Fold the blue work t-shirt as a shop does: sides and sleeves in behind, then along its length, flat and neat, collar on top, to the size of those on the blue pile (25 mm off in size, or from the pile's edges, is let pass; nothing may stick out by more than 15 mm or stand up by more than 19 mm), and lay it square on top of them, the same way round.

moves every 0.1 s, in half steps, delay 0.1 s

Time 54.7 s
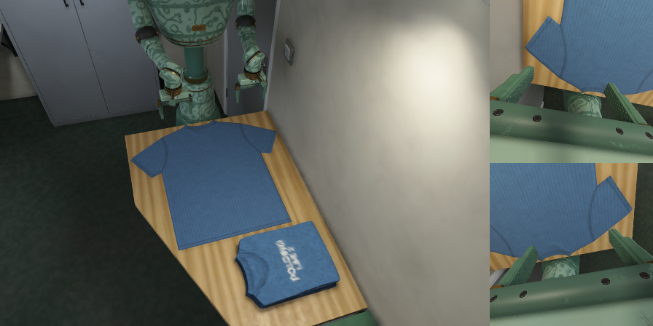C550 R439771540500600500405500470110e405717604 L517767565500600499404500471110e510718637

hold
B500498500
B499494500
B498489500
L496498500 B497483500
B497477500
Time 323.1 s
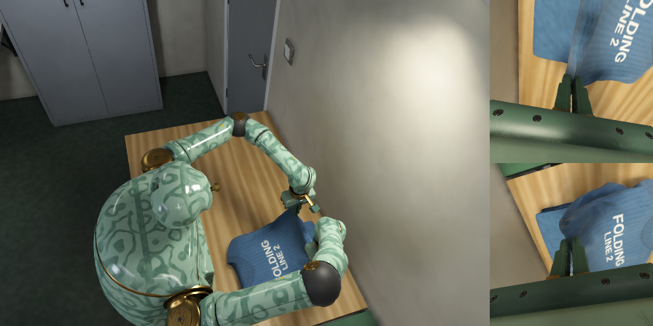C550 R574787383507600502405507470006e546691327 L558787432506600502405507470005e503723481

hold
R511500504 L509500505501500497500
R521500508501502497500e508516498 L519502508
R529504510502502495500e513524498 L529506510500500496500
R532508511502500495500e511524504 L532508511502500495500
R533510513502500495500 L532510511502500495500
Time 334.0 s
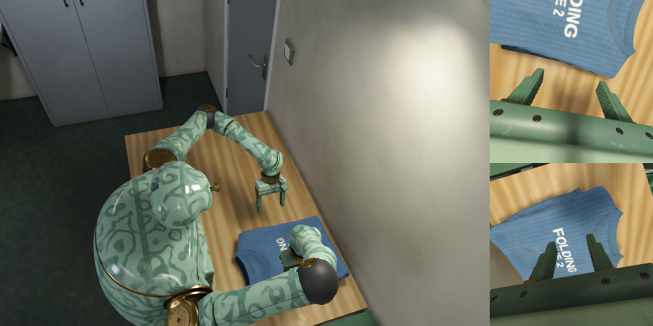C550 R553792378500600500405500470046e544687327 L538801444511593464405499470082e472738504

L511536519467500487500
L510536517468500489508
L511536515471498490500
L512536512471498490506
L511534510473498489500
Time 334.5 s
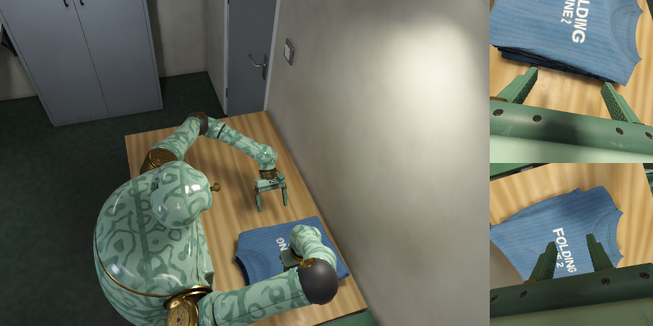C550 R553792378500600500405500470046e544687327 L542810449519576438404499470099e464749504

L509532509475500490505
L507530506479500492500
L508526503481500493500
L504514500
hold
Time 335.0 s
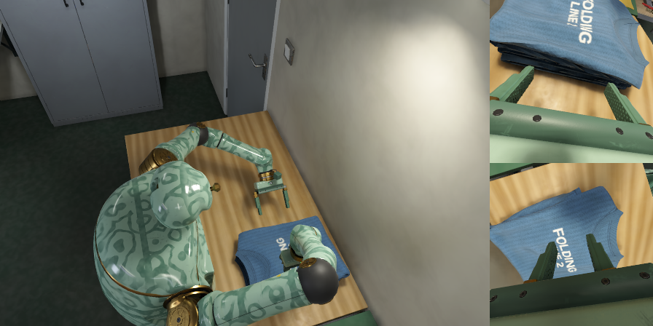C550 R553792378500600500405500470046e544687327 L544819451524558422404500470110e464759500

hold
hold
R503504488 L488492494505500502493
R510508475500500500503 L478486491513500505483
R513512467 L472482487519500507500
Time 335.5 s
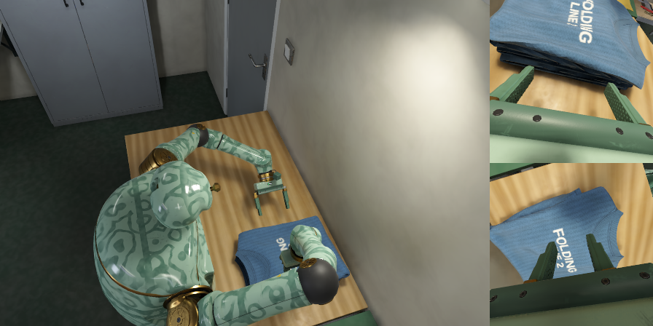C550 R554793377500600499405500470046e544687327 L544819451524559423404500470108e463759501

R514516465 L468480484520500506489e485460520
R514522465 L466482480523500507500
R514528465500500500504 L464484480525500510487
R514532465e515526471 L465486477525500510500
R515538466e520538466 L464488475527502510486
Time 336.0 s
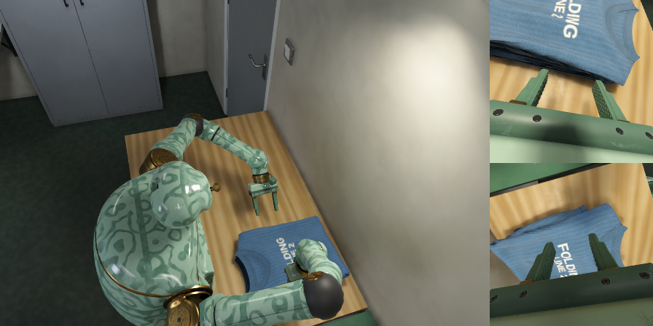C550 R557798368500600500405500470053e547690320 L535815447520575437405500470069e459749506

R513544472e519542471 L465494472529502510500
R511548477500500500504e517542481 L467498472529500510486
R509550482e516542486 L468502471529500510500
R507550486e514544493 L472506469529500510487
R506550488e513542494 L476512467529500510500
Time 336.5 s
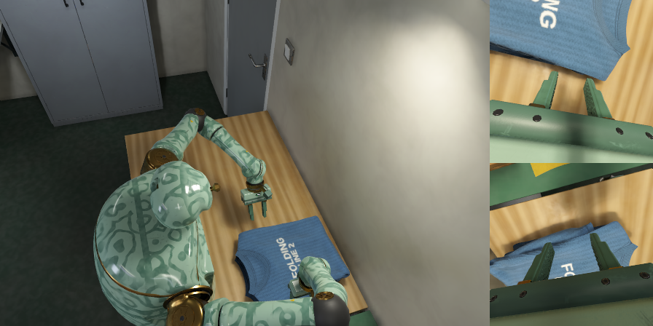C550 R561810361499600500405499470057e552702314 L526813440513590459405500470041e464744506

R506548493502500499503 L477514466529500510489
R503544496 L481516469527500511500
R502540499 L484520470527500510491
R500538500500500500500 L485522472524500509500
R501536502 L487522473521500508494
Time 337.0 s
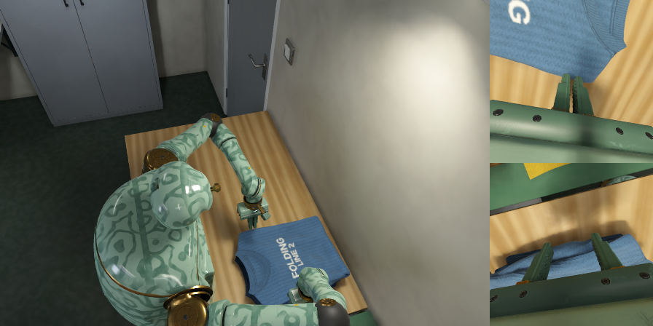C550 R562823359499600500405499470060e555712314 L520818431505599484405500470006e479745499

R499534503 L491520476519500507500
R499532503 L493516481516500506500
R500520500 L497508488510500502500
L497502495
L497500499
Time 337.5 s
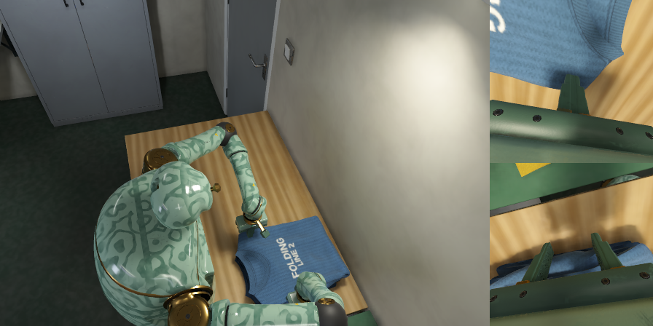C550 R562832360499600500405499470060e556719317 L518822426500600500405500469000e491746490

R498498501
hold
hold
L500500500
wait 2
R506500504500500500520 L500502500
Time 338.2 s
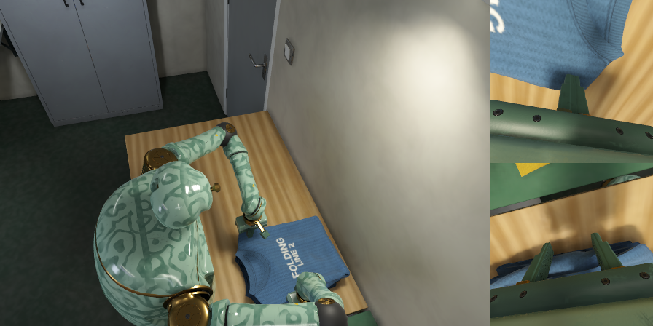C550 R562832360499600500405499470060e556719317 L518823426500600500405500469000e491746490

R514500507499500498540 L500506500
R518500509 L499508498
R518498509501502497500e501512497 L500508500
R510498511e501510497 L498508501
R500498513 L497508499
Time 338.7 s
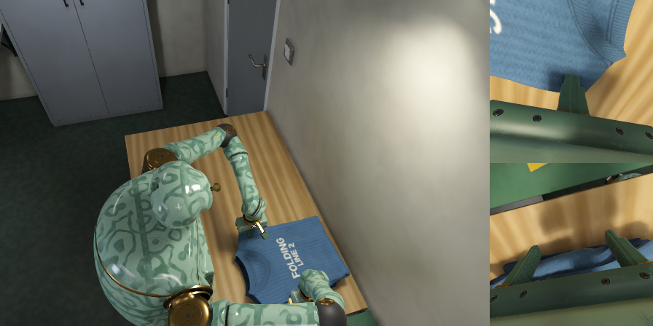C550 R566832362501600500404501471100e556721317 L519825426500600500405500470000e491747490

R494500516 L497510499
R493498519e499494525 L500510500500502500500
R493498519e498490528 L500510500
R493498519e498492528 L498508501
R493498519e498494523 L498508501
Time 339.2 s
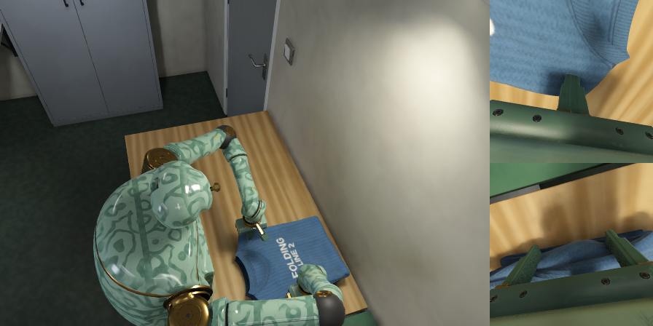C550 R565832367501600500404501471100e556720322 L518827426500600500404500470000e491749489

R494498516e498496519 L500506500
Re499500512
hold
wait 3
L497502499
L498502501498498501500
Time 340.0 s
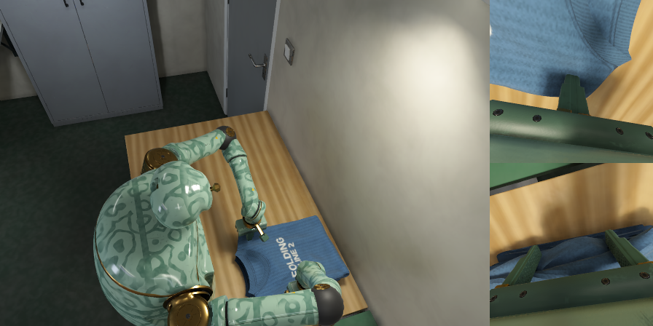C550 R564832369501600500405501470100e555719326 L518828426500600500405500470000e491750489

hold
L499502498
L499502494
L502502490
L503502488
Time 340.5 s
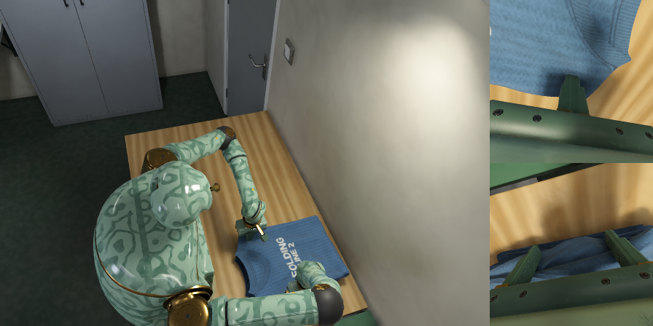C550 R564832369501600500405501470100e555719326 L518829425500600499405500469000e491750489

L504500485
L503502483
L503502483
L503502483
L505502482
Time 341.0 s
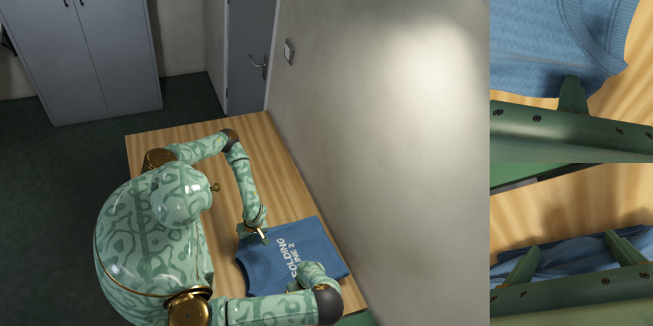C550 R564832369501600500405501470100e555719326 L519829422500600500405500469000e494751486

L504500480
L504500480
L505502482
L503502483
L501502484
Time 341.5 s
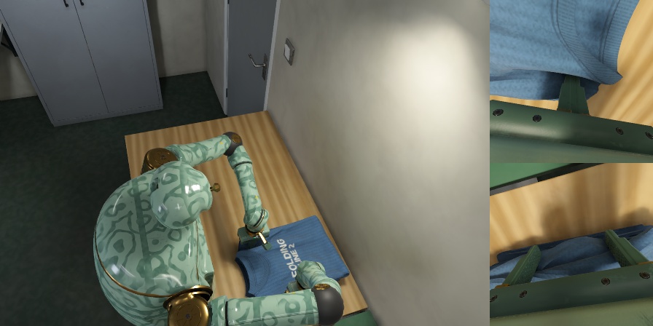C550 R564832369501600500405501470100e555719326 L521829417500600500405500469000e497751482

L502500486
L503500488
L503502492
hold
hold
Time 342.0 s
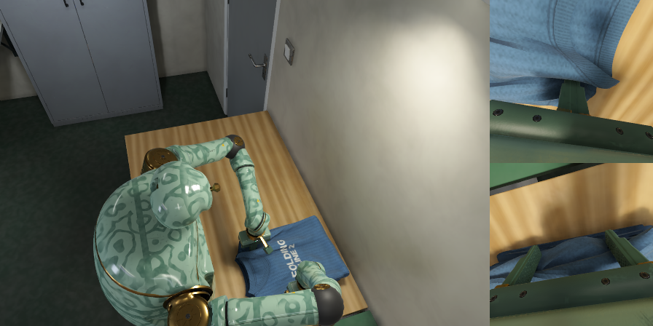C550 R564832369501600500405501470100e555719326 L521829414500600500405500469000e499752480

L500484500500502500500
L500470500
L500464500
L500464500500498500510
L497472499500486500507
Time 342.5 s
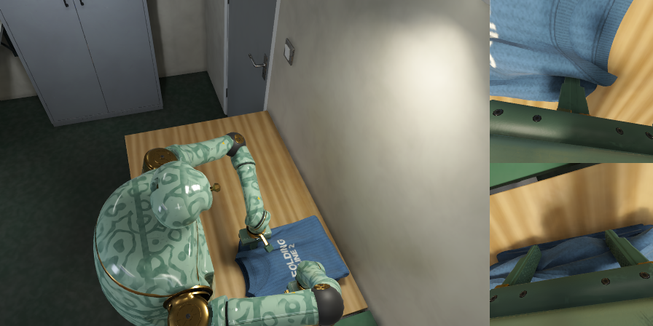C550 R564832369501600500405501470100e555719326 L521824414500600500405500470000e500748481

R498500501500500500500 L498482496502472499500
L498488496502466499500
L496490497500466500509
L496490495500466500500
L496490495500466500508
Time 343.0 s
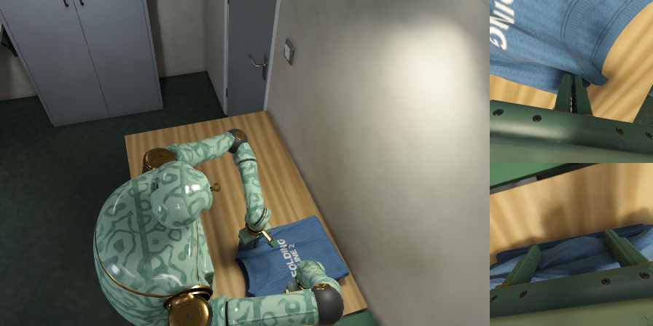C550 R564832369501600500405501470100e555719326 L521819413500600500414500449009e501744481

L497490495500466500500
L497492495500466500504
L496492495500466500500
L495492494500466500504
L495492494500466500500
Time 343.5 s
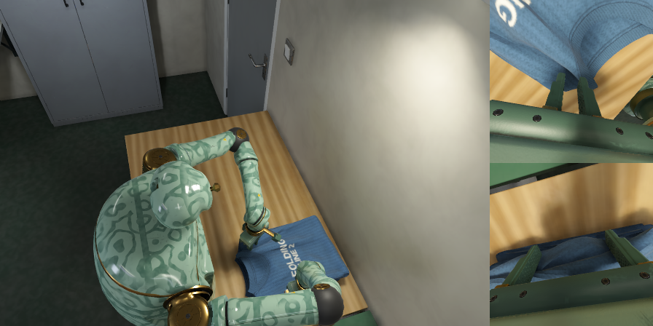C550 R564832369501600500405501470100e555719326 L520816412500600500435500424021e502742480

L495494494500466500504
L495494494500466500500
L495494494500466500505
L494496492500466500500
L494496492500466500504
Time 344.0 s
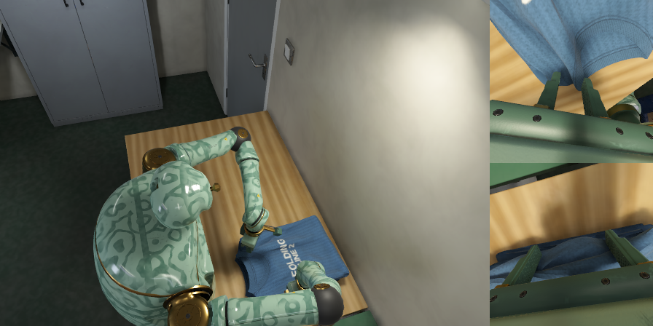C550 R564832369501600500405501470100e555719326 L519815410500600500463500407034e504740478

L496496491500466500500
L493496490500466500504
L493498490500466500500
L493498490500466500504e504504494
L493498490500466500500
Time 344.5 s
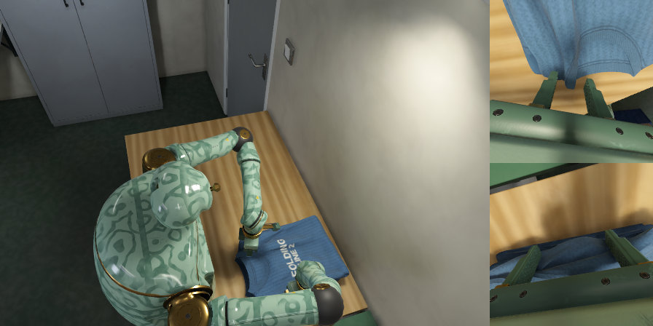C550 R564832369501600500405501470100e555719326 L517814408500600500495500400042e506738476

L493500490498466501504
L493500490500466500500
L493500490500468500500
L495500494500480500500
hold
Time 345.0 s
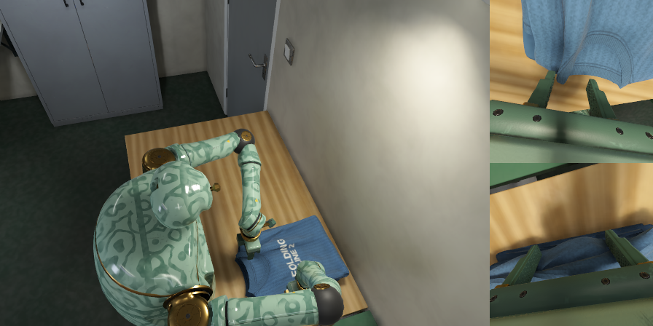C550 R564832369501600500405501470100e555719326 L516814405500600500527500404050e507738474

hold
hold
L494504505500500500485
L488510512500500500465
L486516518
L484516518500500500486
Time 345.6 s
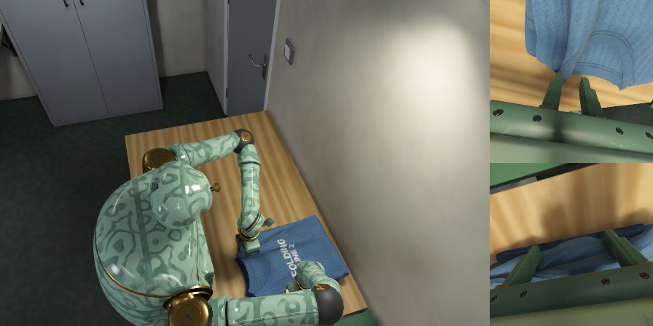C550 R564832369501600500405501470100e555719326 L515815406500600500529500404014e506739475

L484516518
L485512516
L491506509500498500500
hold
L500500500
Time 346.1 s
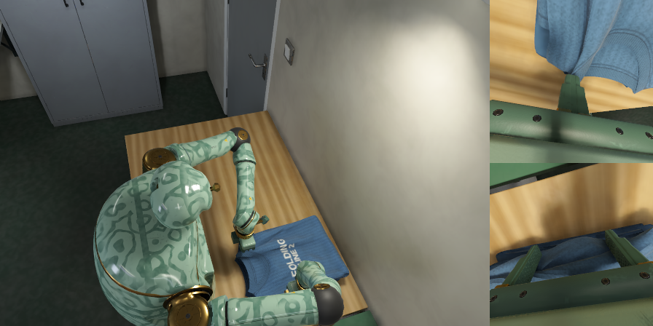C550 R564832369501600500405501470100e555719326 L511819410500600500530500405000e503741479

hold
hold
L501500506502500495500
L502502513504500489500
L503504516506502484500
L503508516507502481500
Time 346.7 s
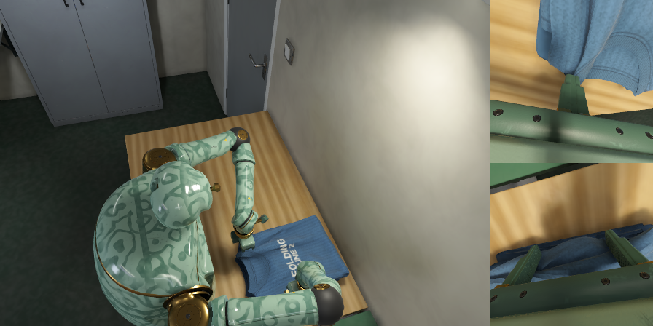C550 R564832369501600500405501470100e555719326 L512819411504600501530500405000e503741479

L503514516506500480500
L502520514508500479500
L504522509508500479500
L503524505507500481500
L503524505506500484500
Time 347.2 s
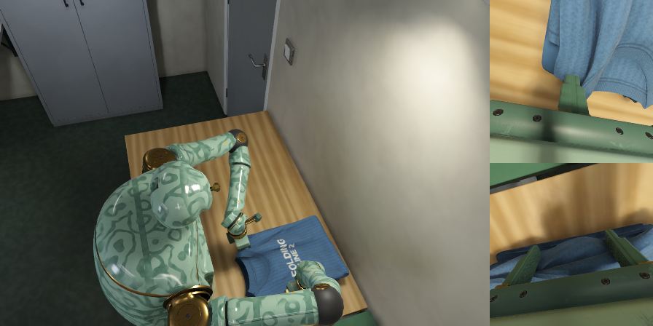C550 R564832369501600500405501470100e555719326 L513824415523597507530500405000e501745480

L504522503505500487500
L501514502503500492500
hold
L500500500501500497500
hold
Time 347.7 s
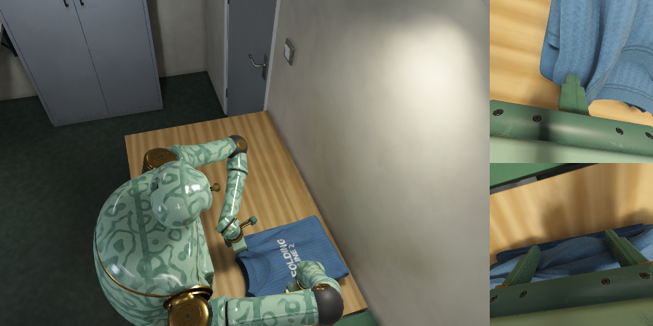C550 R564832369501600500405501470100e555719326 L513828416532594510530500405000e501750478

hold
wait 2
L497502499
L495506498
hold
L498502501
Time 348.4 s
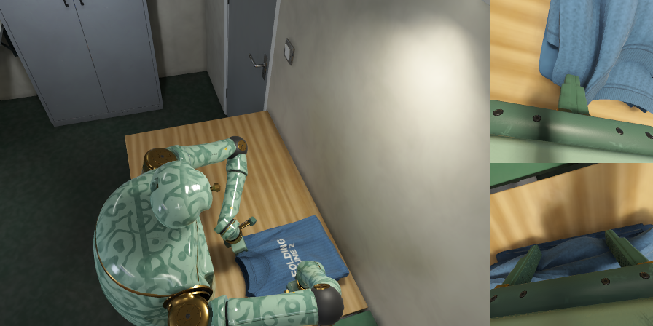C550 R564832369501600500405501470100e555719326 L513829415533594510530500405000e501751477

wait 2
L497502504
L496502506
L494500510
L494502510
L494502512
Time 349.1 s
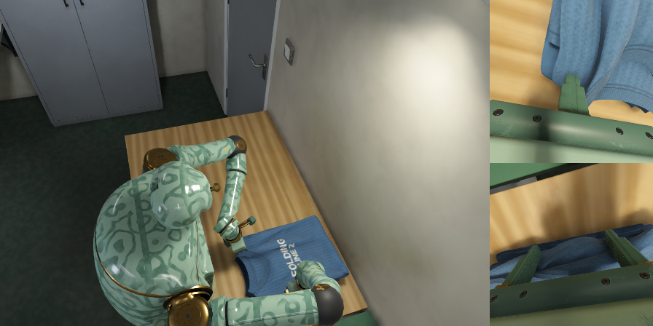C550 R564832369501600500405501470100e555719326 L513829416533594510530500405000e500751478

L493500512
L493500514
L495502513
L495502513
L493500512
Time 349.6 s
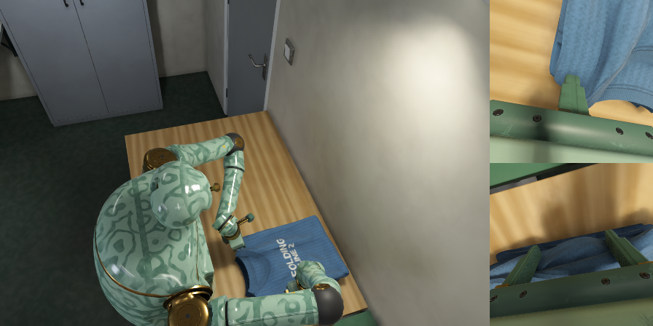C550 R564832369501600500405501470100e555719326 L511829419533594510530500405000e498751481

L493500512
L494502512
L496502511
L497500508
hold
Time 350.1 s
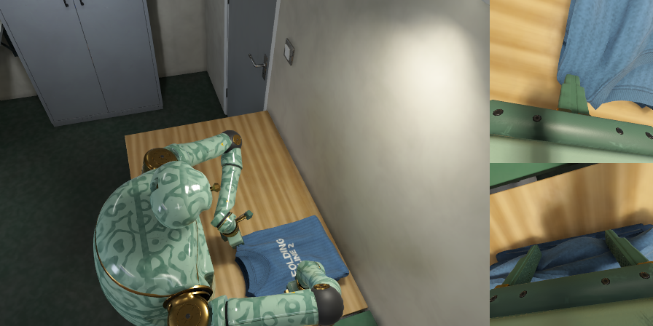C550 R564832369501600500405501470100e555719326 L510829422533594510530500405000e496750484

hold
hold
R502496495 L498476501e493496508
R505494487e503502479 L498454501500502500510e488490517
R505494482e503506470 L504452503501514502500e489478519
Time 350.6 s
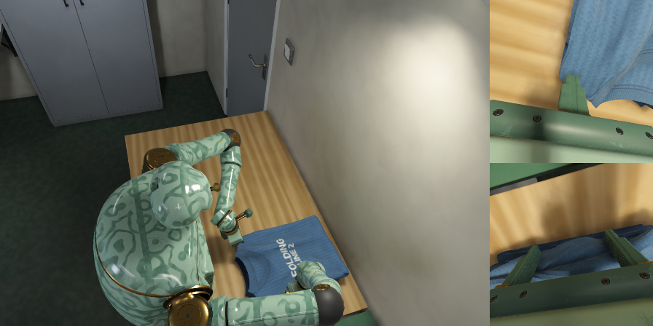C550 R564831368501600500405501470100e555719325 L510825423532594510530500405000e495750485

R504494480499500503500e503506468 L511460504503528505508
R503484488e502502471 L513466505503534507500
R502476495500500500500 L512468506504534509509
R499468498 L512468506503534507500
R496462497500500500503 L512468507503534507509
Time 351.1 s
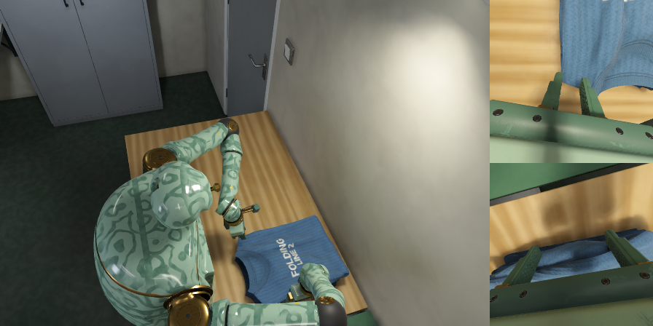C550 R565827365500600500405500470100e556719318 L513815424529596505503504400027e493741490

R497460499 L512470507503534507500
R497458499 L514472507503534507510
R496456502 L515474508503534507500
R494456505e492462497 L517474508503534507509
R493456508e491462504 L518474509503534507500
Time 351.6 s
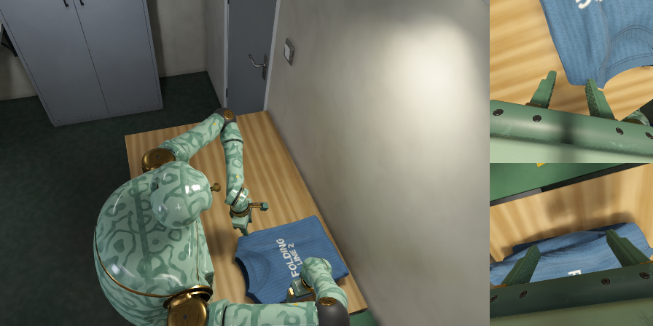C550 R564816365500600500405500470103e554711315 L516808427523597500471507405055e490732494

R491456509500500500503e490464502 L518474509503534507509
R490458511e490468502 L518476509504534509500
R491460513e489466510 L519476508504534509509
R490462516e489468514 L522478509503534507500
R486464518e489470514 L520480510503534507509
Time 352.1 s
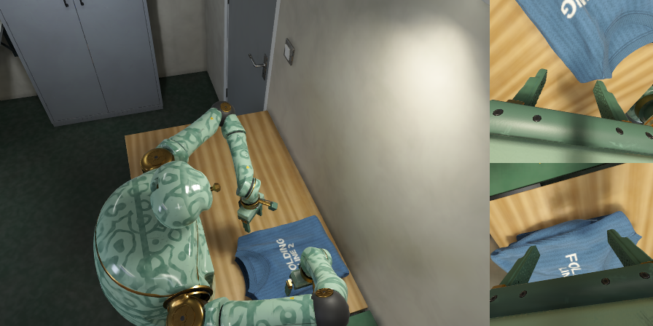C550 R562805368500600500405500470106e552701316 L522801429515599497442507419073e489725495

R487466519e488472517 L520480510503534507500
R486468522500500500503e488474521 L523480511503534507509
R486474522e489478519 L523482511503534507500
R486476522e490480520 L525482510503534507510
R486478522e490482520 L525484510505534506500
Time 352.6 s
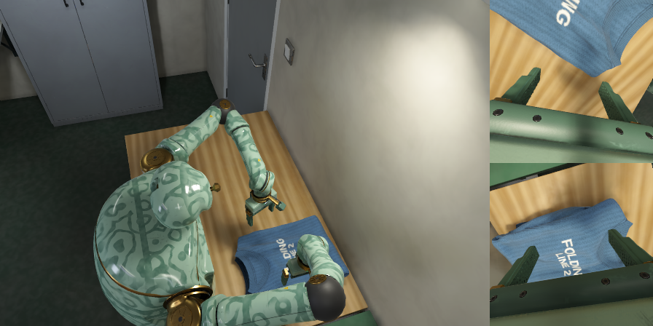C550 R559796374500600500404500470109e548693321 L528796432507600497419504442101e489722495

R488480521e490484520 L526484512505534506509
R489486519e491486518 L528484513503534507500
R490488516e492490517 L527486511503532505500
R494492510e495494509 L514492507502520504500
Re499498503
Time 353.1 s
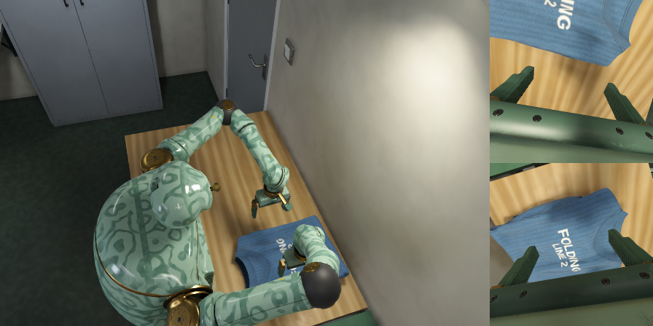C550 R556792379500600500404500470109e546689326 L535793435500600499405500469110e492720492

L500498500
hold
hold
hold
R513498505 L516500492
R529498510 L533500485
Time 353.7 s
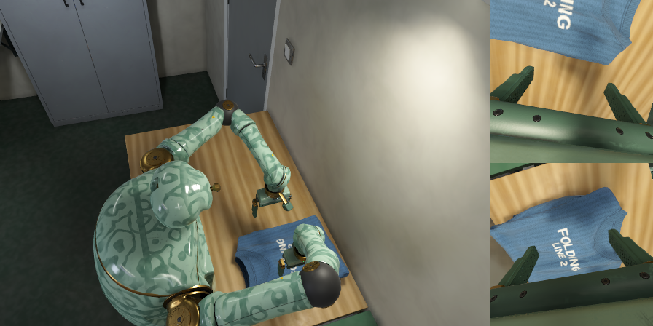C550 R556792379500600500405500470109e546689326 L536792435500600500405499470110e492720492

R540500514 L543500479502498499500
R543502515 L548498480
R540500514500498500500 L546498480
R532500511 L536498483
R519498507500500500500 L520498491
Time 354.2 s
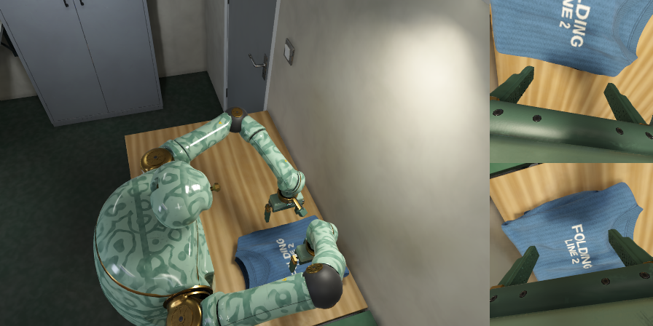C550 R567792383500600500405500470109e548694327 L548792430499600500405500469110e500721484

L507498497
hold
L497498499499500498500
hold
R500500500
